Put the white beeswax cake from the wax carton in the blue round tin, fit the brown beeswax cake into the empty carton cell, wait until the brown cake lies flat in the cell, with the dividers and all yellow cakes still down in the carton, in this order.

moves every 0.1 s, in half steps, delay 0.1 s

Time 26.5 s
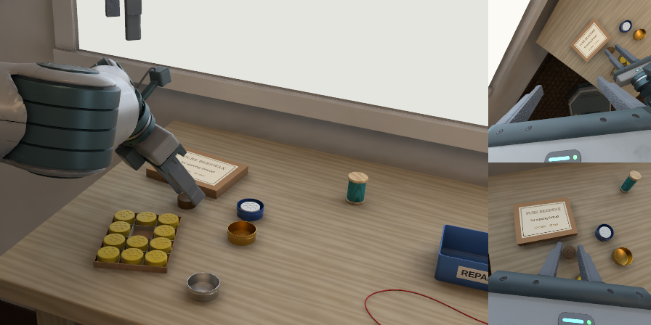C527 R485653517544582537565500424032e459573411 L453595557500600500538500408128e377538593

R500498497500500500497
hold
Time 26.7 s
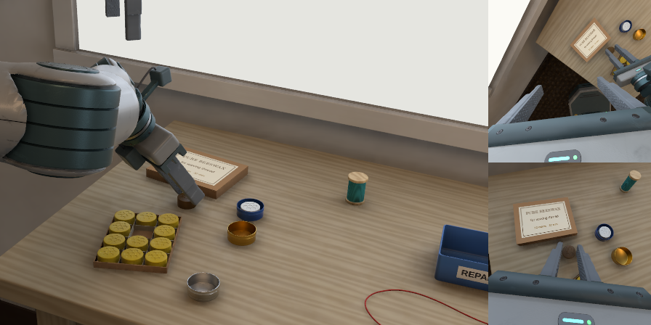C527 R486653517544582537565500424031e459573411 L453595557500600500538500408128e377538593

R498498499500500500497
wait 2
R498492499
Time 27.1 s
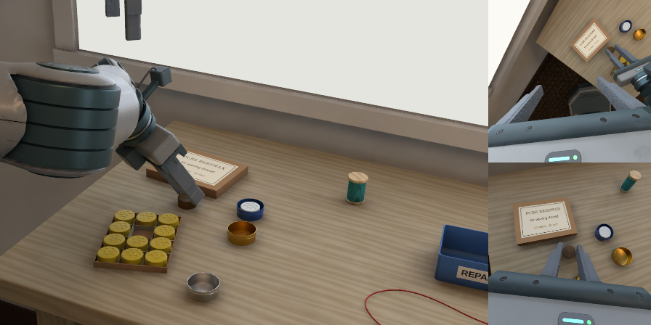C527 R486653517544582537565500424031e459573411 L453595557500600500538500408128e377538593

R498486499
R498476499e502484504
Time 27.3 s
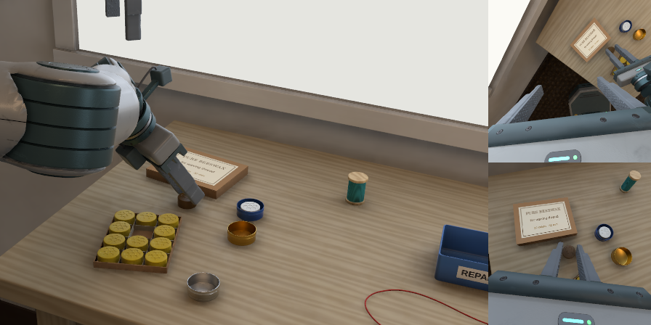C527 R486653517544582537565500424031e459573411 L453595557500600500538500408128e377538593

R497468498e503476500
R495458493
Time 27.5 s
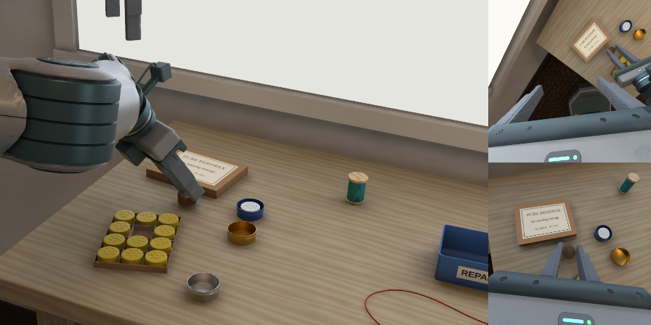C527 R486651517544582537565500424031e459571411 L453595557500600500538500408128e377538593

R490454484
R476464460
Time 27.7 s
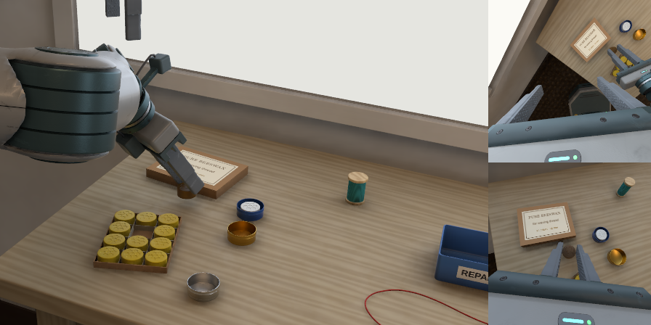C527 R485647516544582537565500424031e460569410 L453595557500600500538500408128e377538593

R462476436
R449492416
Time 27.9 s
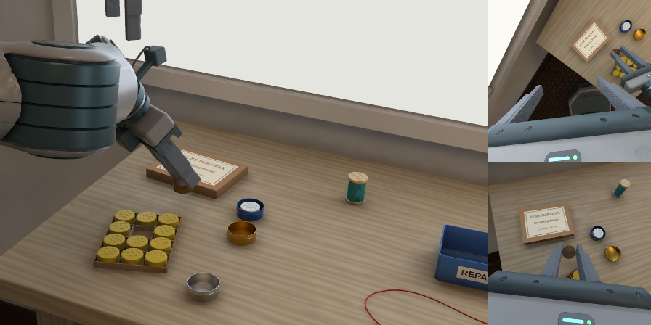C527 R483644513544582537565500424031e460566407 L453595557500600500538500408128e377538593

R446498411
R451502417
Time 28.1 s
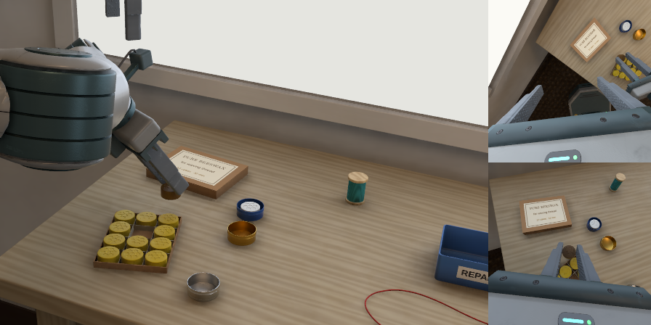C527 R478643505544582537565500424031e460566401 L453595557500600500538500408128e377538593

R460502432
R469504449
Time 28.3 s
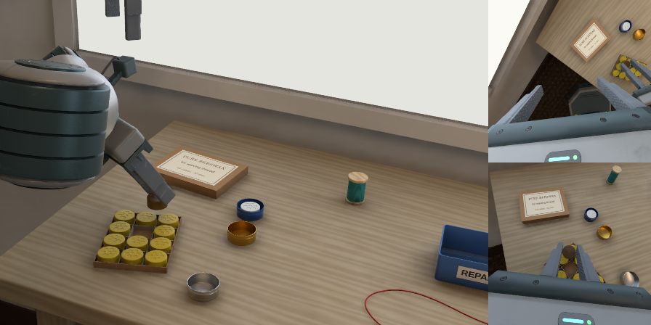C527 R474643498544582537565500424031e460566393 L453595557500600500538500408128e377538593

R476508463
R484512475
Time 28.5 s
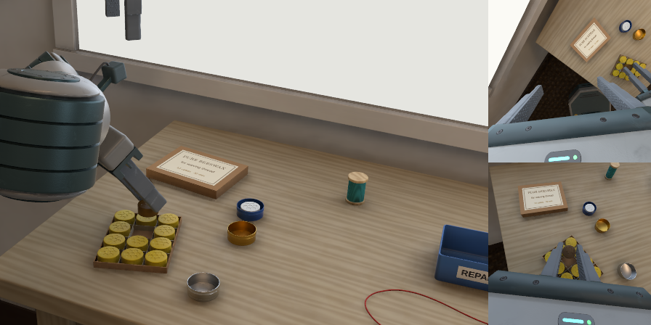C527 R472644494544582537565500424031e459566389 L453595557500600500538500408128e377538593

R491514485
R495514493
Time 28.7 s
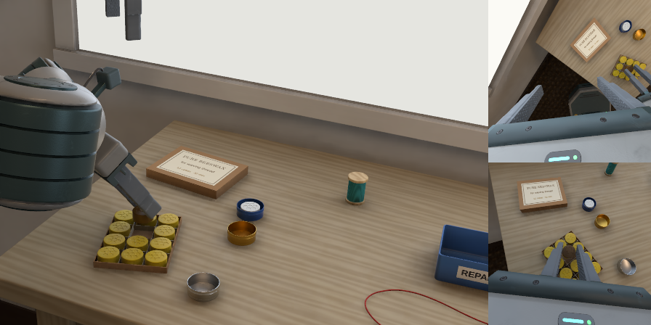C527 R470645491544582537565500424031e459567387 L453595557500600500538500408128e377538593

R497514498
R498510499
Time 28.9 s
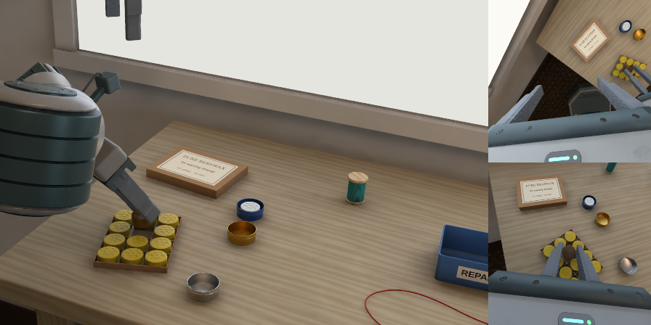C527 R470647491544582537565500424031e459568386 L454595557500600500538500408128e377538593

hold
hold
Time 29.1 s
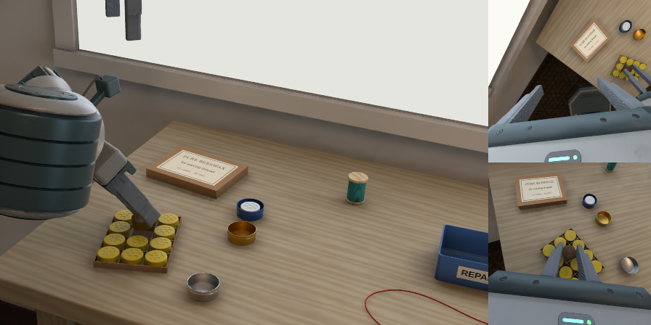C527 R470648491544582537565500424031e459569386 L454595557500600500538500408128e377538593

hold
R497502500
R497506500
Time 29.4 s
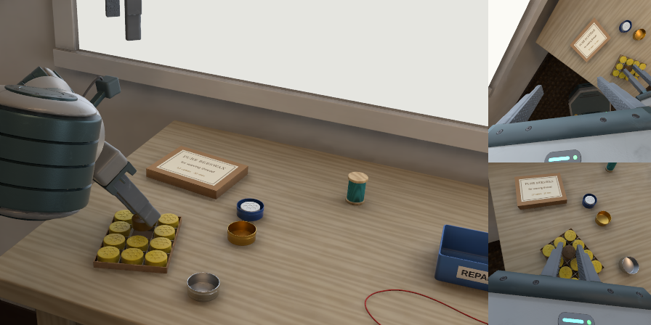C527 R470648491544582537565500424031e459569386 L453595557500600500538500408128e377538593

R497510500
R498510499
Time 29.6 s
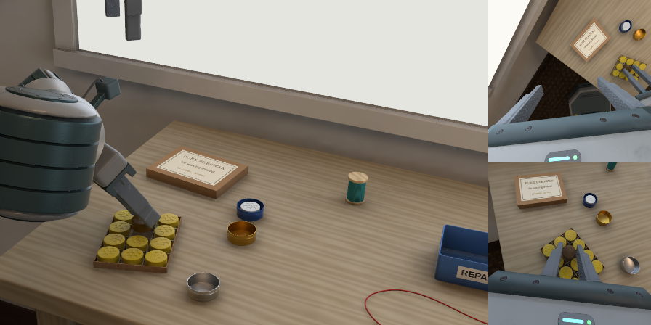C527 R470649491544582537565500424031e458570386 L453595557500600500538500408128e377538593

hold
hold
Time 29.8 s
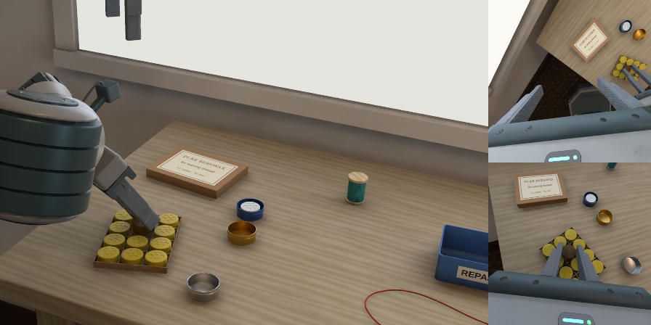C527 R470650491544582537565500424031e458570387 L453595557500600500538500408128e377538593

hold
R497502500
R497506500
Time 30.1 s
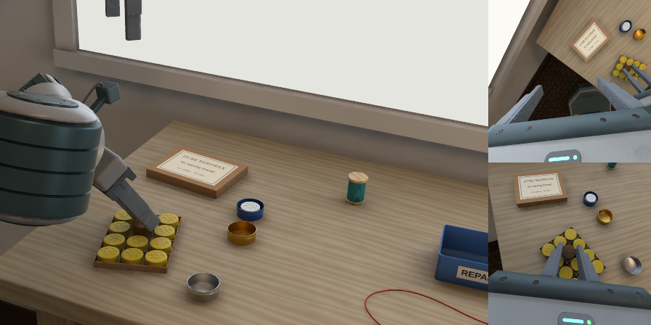C527 R470650491544582537565500424031e458571387 L453595557500600500538500408128e377538593

R497508500
R498508499
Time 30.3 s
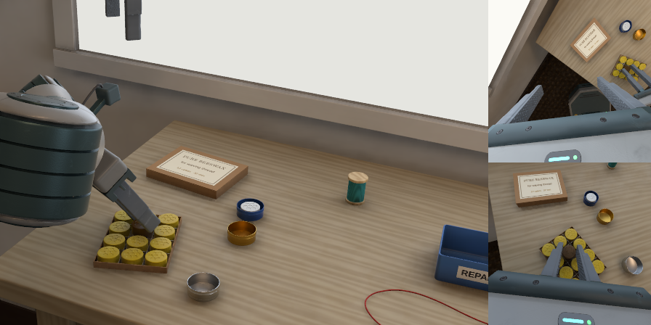C527 R470651491544582537565500424031e458571387 L453595557500600500538500408128e377538593

R498508499
R498508499
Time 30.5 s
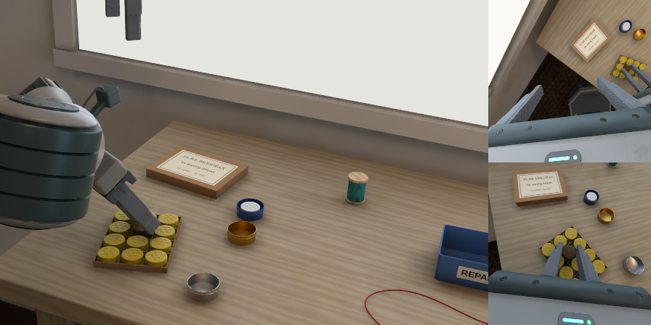C527 R470652491544582537565500424031e458572387 L453595557500600500538500408128e377538593

hold
hold
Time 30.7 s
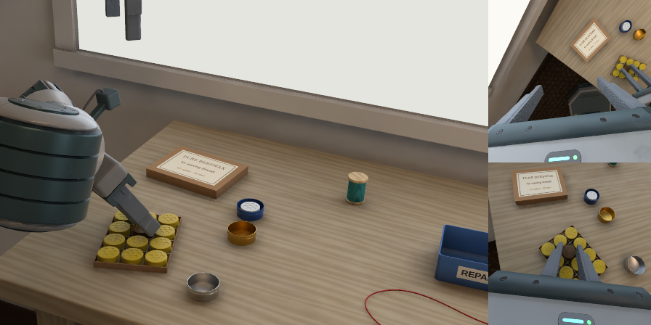C527 R470652491544582537565500424031e458572387 L453595557500600500538500408128e377538593

hold
R498498499500500500507
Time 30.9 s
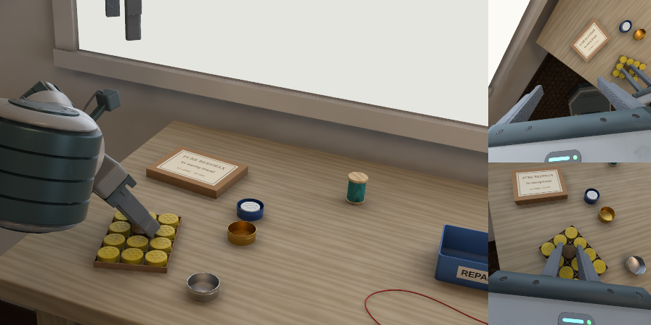C527 R470653491544582537565500424031e458573387 L453595557500600500538500408128e377538593

hold
hold
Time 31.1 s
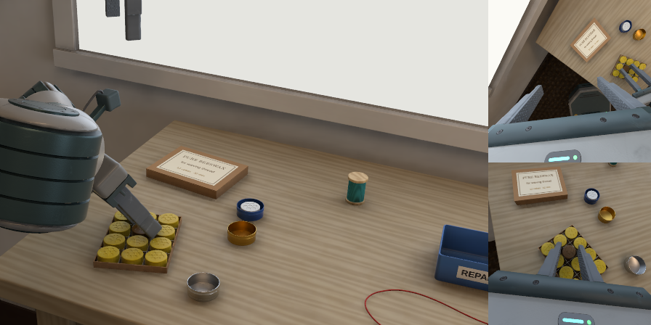C527 R470653491544582537565500424038e458573387 L453595557500600500538500408128e377538593

R497492500
R497482500
R497464500
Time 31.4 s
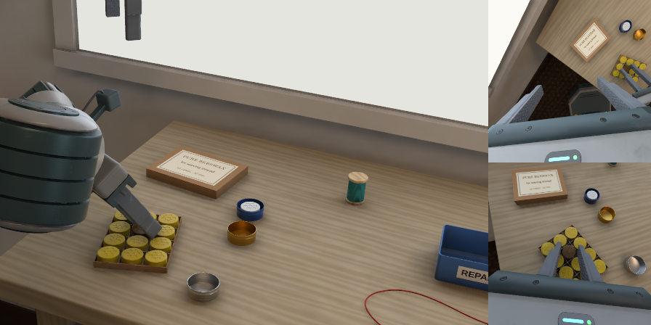C527 R470652491544582537565500424038e458572387 L453595557500600500538500408128e377538593

R497448498
R489428491e503452490
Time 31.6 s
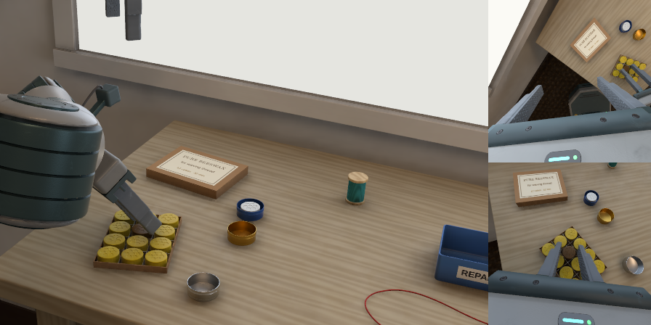C527 R470650491544582537565500424038e458571387 L454595557500600500538500408128e377538593

R481412482e501440486
R472408478e501436480
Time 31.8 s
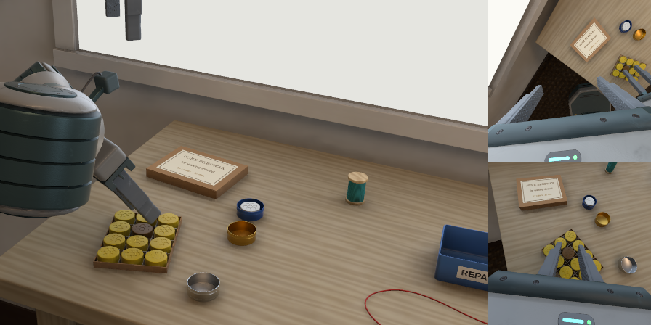C527 R470644491544582537565500424038e459567386 L454595557500600500538500408128e377538593

R470416476
R473432479
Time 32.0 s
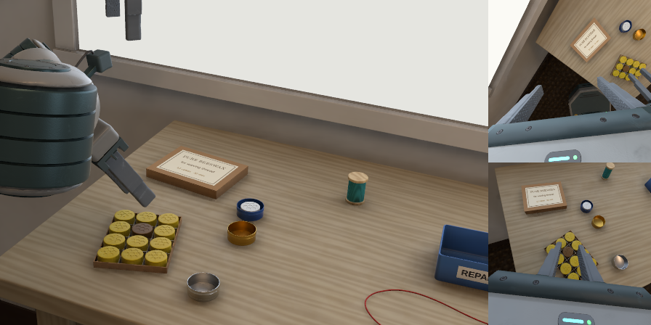C527 R467636489544582537565500424038e459561384 L453595557500600500538500408128e377538593

R479444481
R483458486
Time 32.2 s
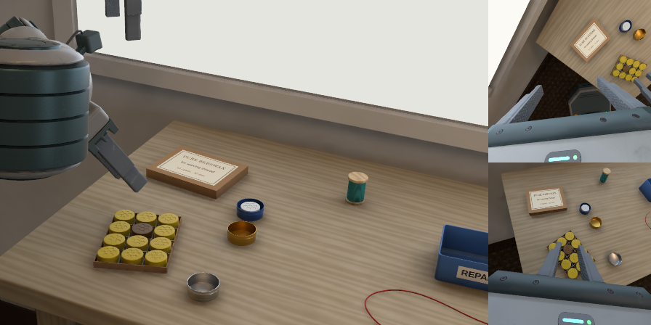C527 R465629487544582537565500424038e458557382 L453595557500600500538500408128e377539593

R486466489
R491478493
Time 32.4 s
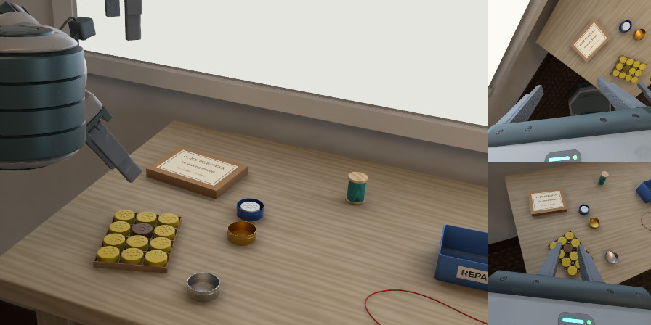C527 R463625485544582537565500424038e458554381 L453595557500600500538500408128e377539593

hold
hold
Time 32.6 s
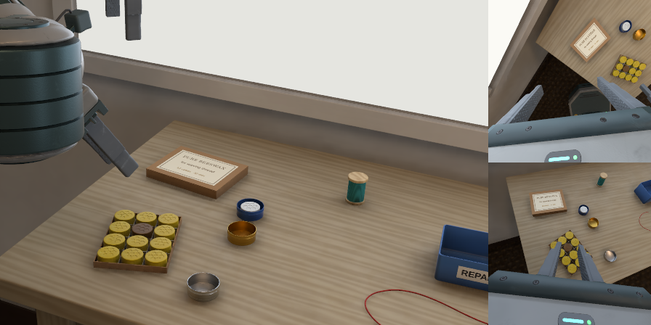C527 R462623485544582537565500424038e458553380 L454595557500600500538500408128e377539593

hold
hold
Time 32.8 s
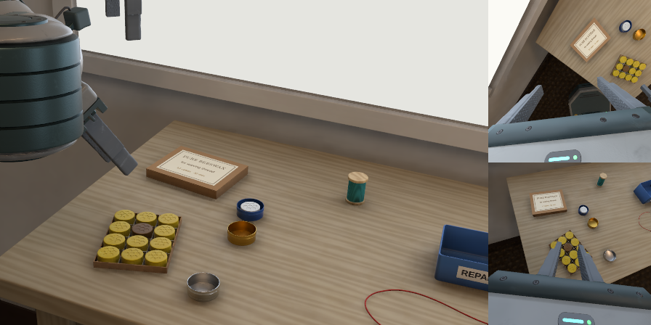C527 R462623485544582537565500424038e458552380 L453595557500600500538500408128e377539593

hold
hold
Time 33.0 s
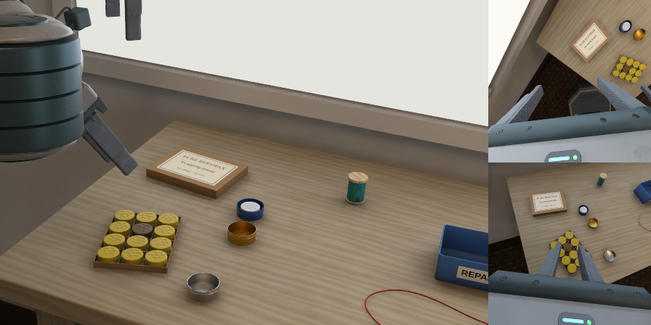C527 R462623485544582537565500424038e458552380 L454595557500600500538500408128e377539593

hold
hold
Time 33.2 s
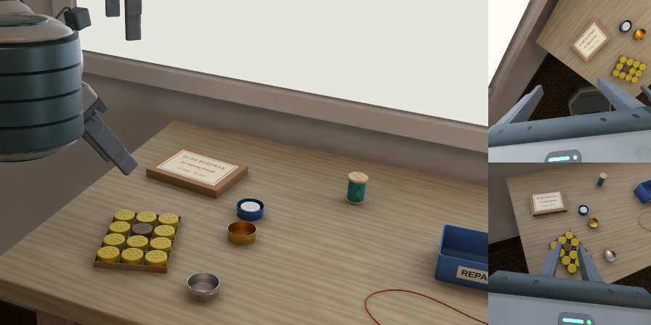C527 R462623485544582537565500424038e458552380 L454595557500600500538500408128e377539593

hold
hold
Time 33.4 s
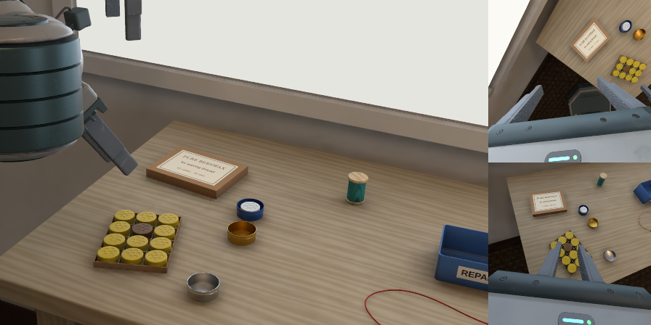C527 R462623485544582537565500424038e458552380 L453595557500600500538500408128e377539593

hold
hold
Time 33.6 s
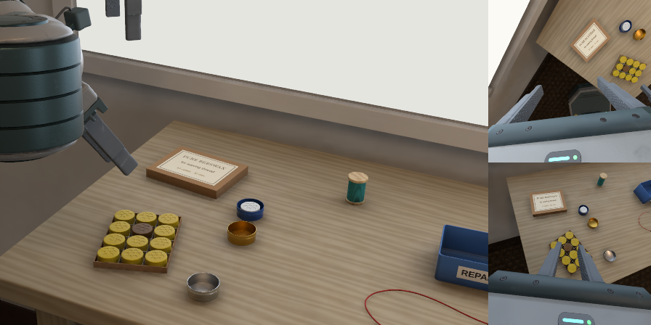C527 R462623485544582537565500424038e458552380 L454595557500600500538500408128e377539593

hold
hold
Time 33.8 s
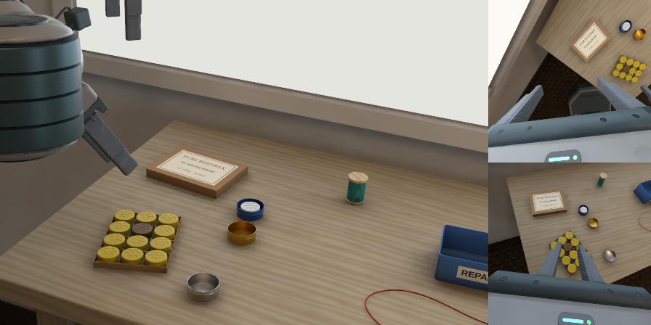C527 R462623485544582537565500424038e458552380 L453595557500600500538500408128e377539593

hold
hold
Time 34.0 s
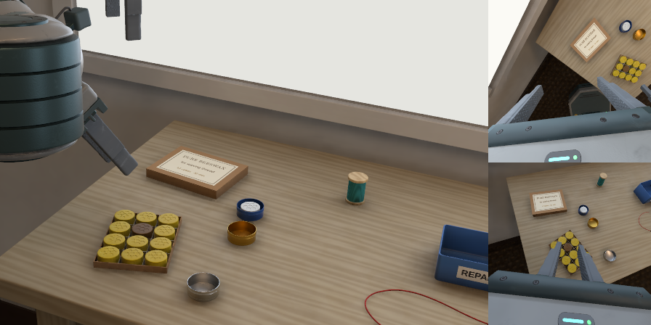C527 R462623485544582537565500424038e458552380 L453595557500600500538500408128e377539593

done
